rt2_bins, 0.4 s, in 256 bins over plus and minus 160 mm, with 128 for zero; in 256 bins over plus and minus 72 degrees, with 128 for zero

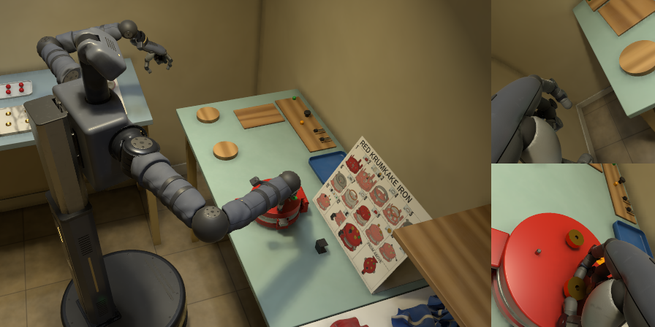R 464 -418 78, -1 0 -100, 66 75 0, 12, tips 17 28 106, 17 65 108, 7 45 63, -10 42 57, -22 41 51. L 451 402 184, 0 0 -100, -98 18 0, 42, tips 15 -7 118, 15 -86 120, 7 -43 74, -10 -40 66, -21 -39 59. Base. Camera -355 -1297 1295, 45 60 -66, 82 -58 4

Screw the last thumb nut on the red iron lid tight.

0 127 127 128 127 128 70 255 128 128 128 128 128 128 128 128 127 128 128 128 128 128 128 128 128 128 128 128 128 143 128 128 128 128 128 128 128 128 128 128 128 128 128 128 128 128 128 128
